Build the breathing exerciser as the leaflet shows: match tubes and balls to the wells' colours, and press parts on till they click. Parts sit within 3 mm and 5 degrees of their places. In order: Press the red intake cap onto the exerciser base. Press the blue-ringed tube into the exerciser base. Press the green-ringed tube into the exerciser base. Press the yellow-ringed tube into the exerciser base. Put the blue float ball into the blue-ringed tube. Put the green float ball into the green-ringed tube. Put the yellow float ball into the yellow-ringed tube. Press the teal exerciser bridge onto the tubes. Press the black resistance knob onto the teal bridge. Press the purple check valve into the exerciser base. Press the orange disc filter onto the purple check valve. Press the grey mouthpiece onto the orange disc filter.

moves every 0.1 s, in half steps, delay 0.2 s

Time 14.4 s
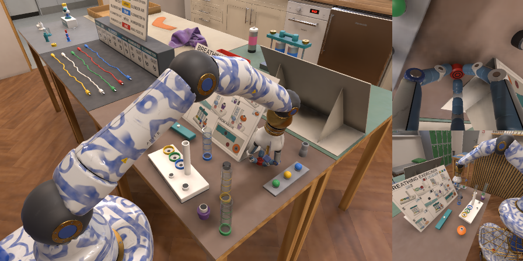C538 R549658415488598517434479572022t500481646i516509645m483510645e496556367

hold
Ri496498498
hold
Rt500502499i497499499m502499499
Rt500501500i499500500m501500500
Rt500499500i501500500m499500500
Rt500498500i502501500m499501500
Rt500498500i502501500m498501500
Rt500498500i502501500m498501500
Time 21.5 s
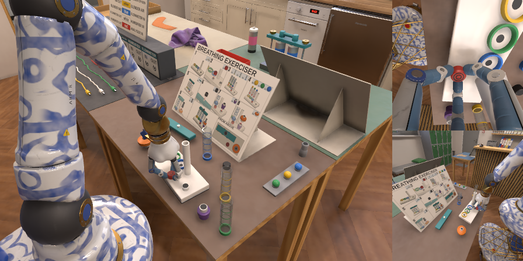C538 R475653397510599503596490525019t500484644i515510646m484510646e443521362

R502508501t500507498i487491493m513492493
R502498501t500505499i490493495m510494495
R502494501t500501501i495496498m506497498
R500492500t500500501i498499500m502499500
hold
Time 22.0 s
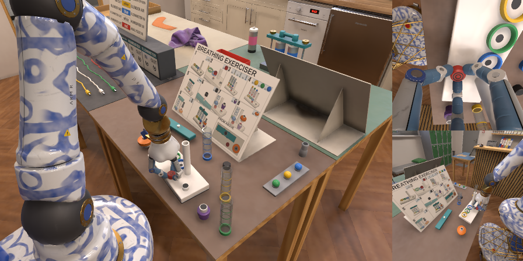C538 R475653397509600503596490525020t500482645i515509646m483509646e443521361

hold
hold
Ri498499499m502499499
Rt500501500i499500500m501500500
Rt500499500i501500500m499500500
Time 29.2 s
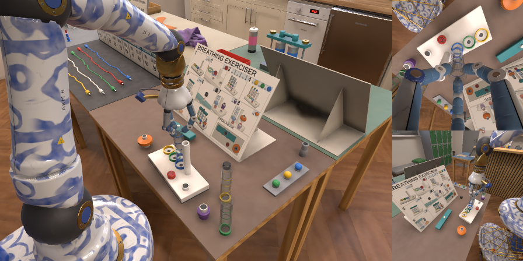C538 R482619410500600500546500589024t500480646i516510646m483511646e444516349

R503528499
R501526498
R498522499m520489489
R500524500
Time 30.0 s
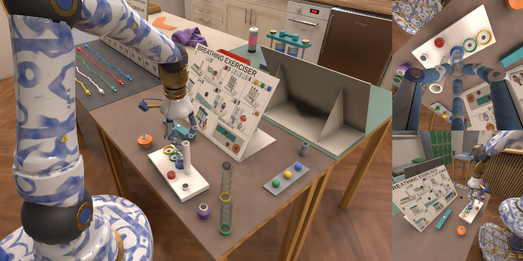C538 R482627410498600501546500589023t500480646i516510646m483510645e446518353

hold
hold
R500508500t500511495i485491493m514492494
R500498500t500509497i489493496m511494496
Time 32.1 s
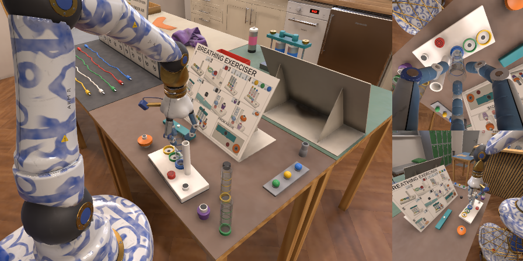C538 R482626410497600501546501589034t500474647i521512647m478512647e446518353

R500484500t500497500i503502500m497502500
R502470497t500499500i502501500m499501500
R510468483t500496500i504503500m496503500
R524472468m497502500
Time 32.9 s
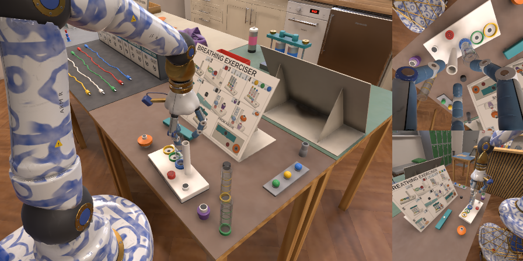C538 R488618402497600501546500589047t500468647i527516647m473516647e446516346

R551496414
R550500411498500499500
R547506412
R544512412498500496500
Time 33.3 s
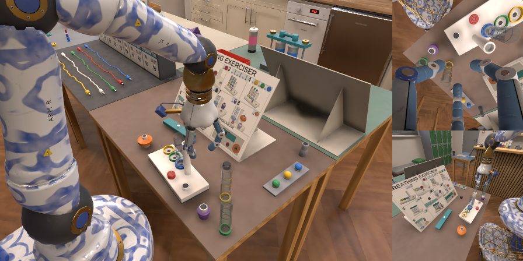C538 R499616384497600501546500589048t500468647i527516647m472516647e446514338

R542518413
R537522413
R532522421
R526522436499500497500
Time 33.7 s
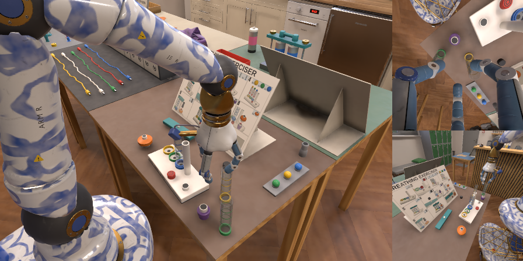C538 R509619365499600501546500589048t500468647i527516647m472516647e447513333

R520524458
R510522478
R504514493
R499504497498500499500
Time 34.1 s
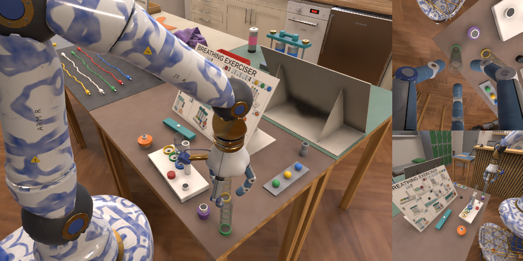C538 R514624354500600501546499589048t500468647i527516647m472516647e450514333

R500500500
hold
hold
hold
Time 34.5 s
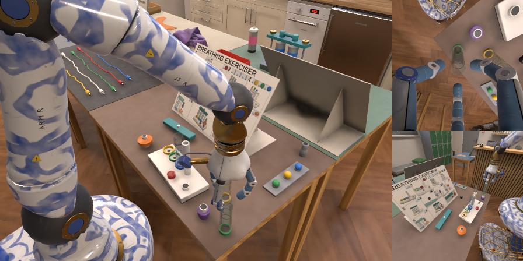C538 R514625353500600500546500589048t500468647i527516647m472516647e451514334

R500516500t500502499i498498499m501499499
R502530501t500505499i494496498m506497499
R501536503t500503500i497498500m502499500
R502532501t500501500i498499500m502499500
R502520501t500505499i494497498m505497498
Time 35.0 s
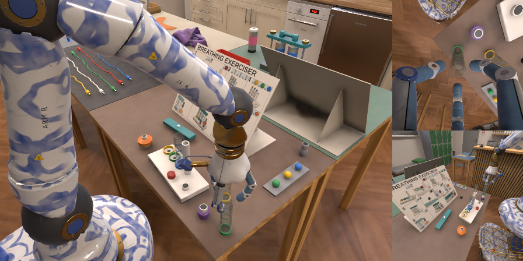C538 R514628353500600500546500589044t500470646i526515646m474515646e452514336

Rt500501500i500500501m500499500
Ri501501501
Rt500501501i500500501m500500501
Rt500504501i496497500m503499501
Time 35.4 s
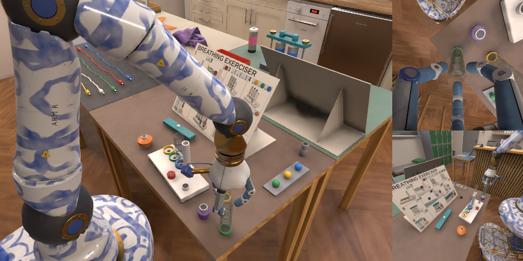C538 R514633353500600500546500589034t500474646i521512646m478513645e455516339

Rt500505500
Rt500506500i495497500m504498500
Rt500506500i495497500m505497500
Rt500503500i495497500
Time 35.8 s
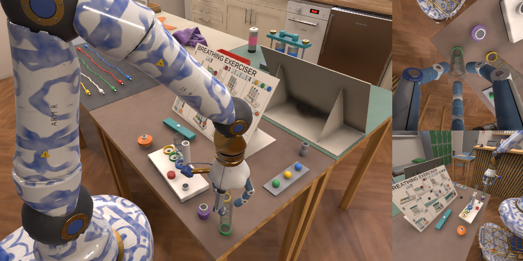C538 R514633353500600500546500589031t500477647i520511647m479512647e455515339

Rt500502498i496498498m503498498
Rt500506497i493496496m507496496
hold
hold
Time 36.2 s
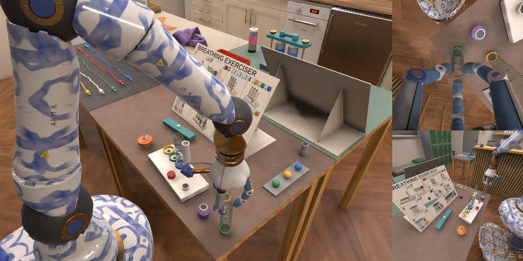C538 R514633353500600500546500589027t500479647i518510648m480511647e455515339

R500470500t500507497i492495496m509495496
R502440501t500512495i486491492m515492493
R510414506t500515493i482489489m519490490
R518404517
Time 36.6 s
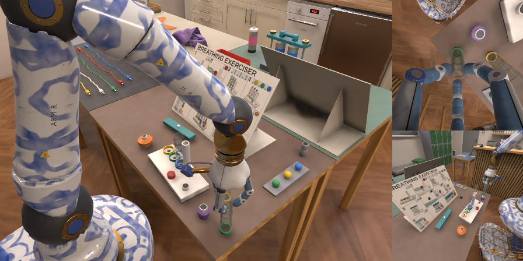C538 R514631353500600500546500589025t500480647i517510647m481511646e454515337

R524400535
R525408552
R522420573i483489490
R511434588
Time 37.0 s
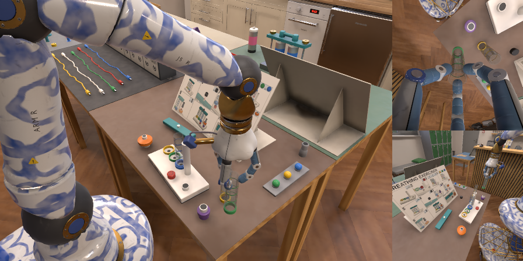C538 R517612357501600500546499589024t500481646i516510646m481511646e448513331

R500450599
R489466605
R477482607
R468490606e499512548
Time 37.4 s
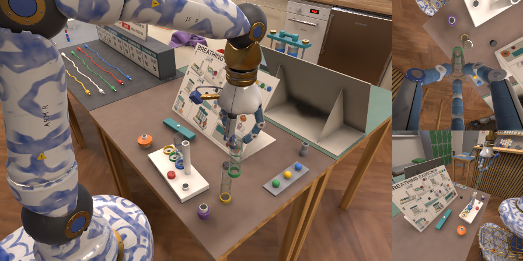C538 R520597374500600500546500589024t500481646i516510646m481511646e450514337

R458500603e496512546
R449510602
R441520593
R434526584
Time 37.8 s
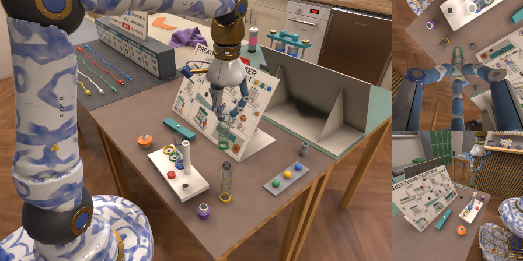C538 R514595397500600500546500589024t500481646i516510646m481511646e451517347

R428536576
R422542566
R417550546
R413556530
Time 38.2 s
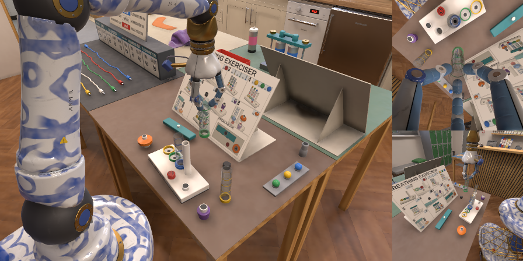C538 R500600415500600500546500589024t500481646i516510646m481511646e449519354

R420558506
R434556489
R456546484500500500500
R478534487
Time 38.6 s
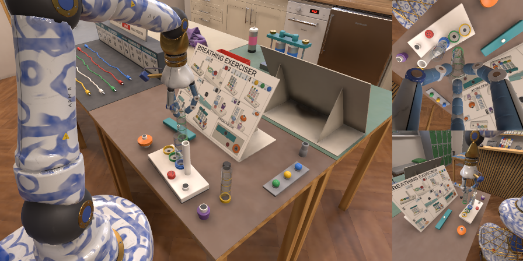C538 R482612422500600500546500589024t500481646i516510646m481510646e444519356

R492518493i484488490
hold
hold
hold
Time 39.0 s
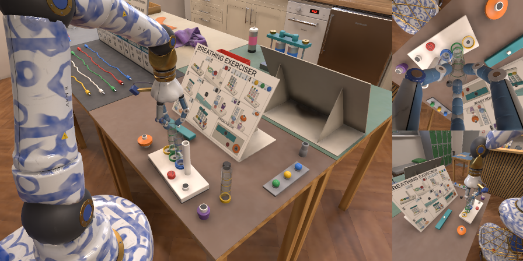C538 R476620419500600500546500589024t500481646i517510646m481510646e443518355

hold
R502512497t500515493i483488490m519490490
R503524495499500502500i482488490
R502526497t500516492
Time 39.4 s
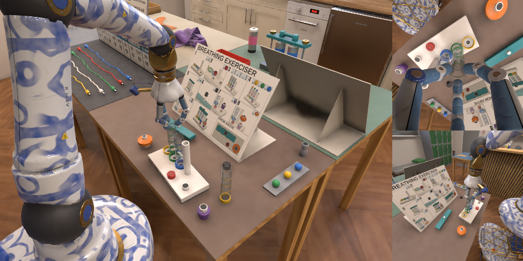C538 R476620419500600500546500589024t500481646i517509646m482511646e443518355

R500524500
R498524499i482488489
R498524499
R500522500
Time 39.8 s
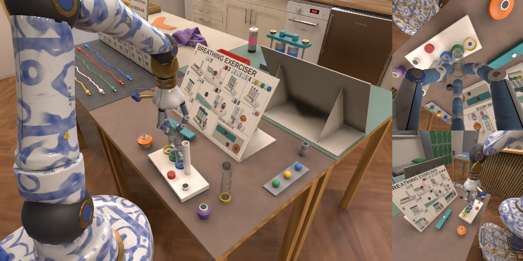C538 R476625419499600499546501589024t500481646i517509646m482511646e444520357

R500522500
R500522500
Rt500515493i480489489m518489490
hold
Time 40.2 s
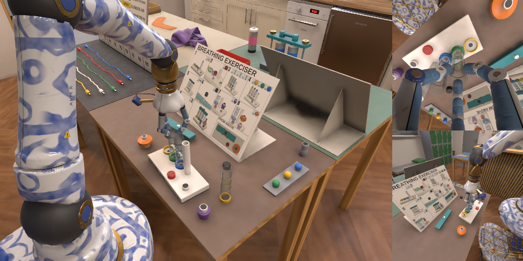C538 R477628419500600500546500589023t500481646i517509645m482511645e444520359

hold
R500508500t500511495i485492493m514492494
R500498500t500509497i489494496m510494496
R500494500t500507498i491495497m508495498
R500492500t500506498i493496497m506496498
Rt500505498i494497498m505497498
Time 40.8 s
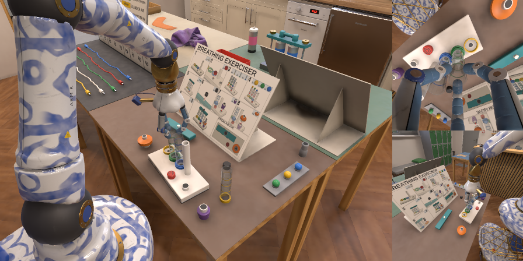C538 R476628419500600500546501589025t500480646i517509646m482510645e444520359

Rt500504498i495497498
Ri495498498m504498498
Ri496498498
Rt500503499i497498499m503499499
Rt500501500i499499500m501499500
Rt500499500i501500500m499500500
Rt500499500i501501500m499500500
Rt500498500i501501500m498501500
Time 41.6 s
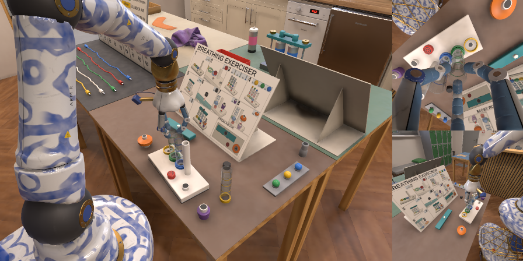C538 R476627419500600499546501589027t500478647i519510647m480511647e444520358

Rt500498500i502501500
Rt500497500i503502500m497502500
Rm499501500
Rm499501500
hold
R500498500t500498500i502501500m499501500
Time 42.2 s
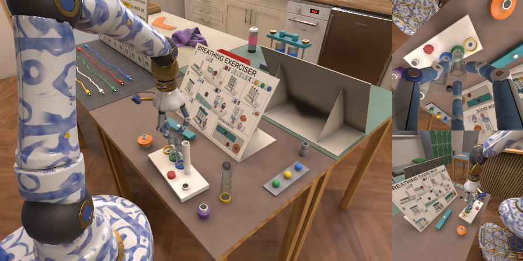C538 R476627419500600499546501589035t500474647i522512647m477513647e444520358

R500484500t500496500i503502500m497502500
R502470497t500498500i501501500m499501500
R514466485t500495500i504503500m496503500
R528468472
R547470456
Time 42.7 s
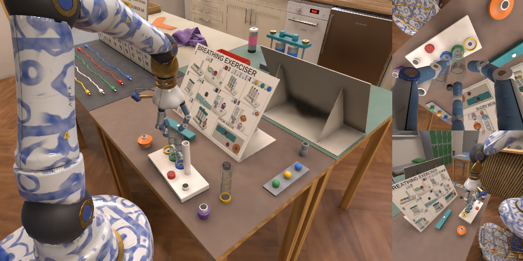C538 R477624418500600500546501589040t500471647i524514647m476514647e444519356

R560470440
R568478431m499500500
R569488429
R571502430
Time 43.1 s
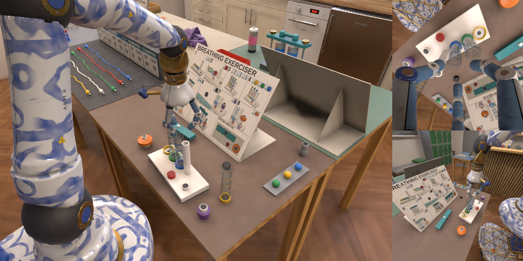C538 R486617410499600500546500589048t500468647i527516647m473516647e445517349

R572510429
R572520429
R568524431501500498500
R561526439
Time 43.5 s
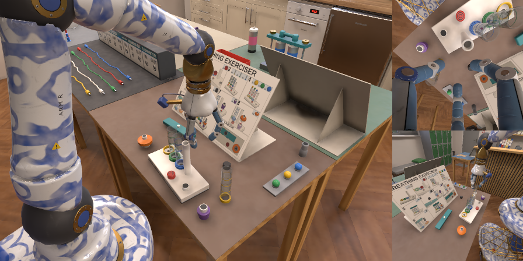C538 R500617395499600500546500589048t500468647i527516647m472516647e448516345

R551524449e520506514
R534524466
R517522482
R507514492
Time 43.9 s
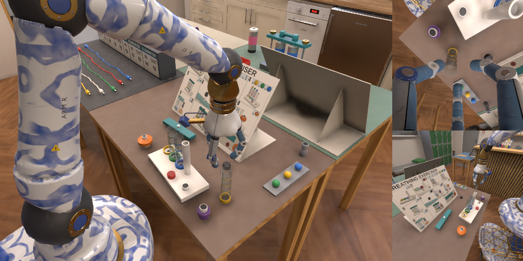C538 R513622382499600501546500589048t500468647i527516647m472516647e453517346

hold
hold
hold
R500516500t500504500i497498500m503498500
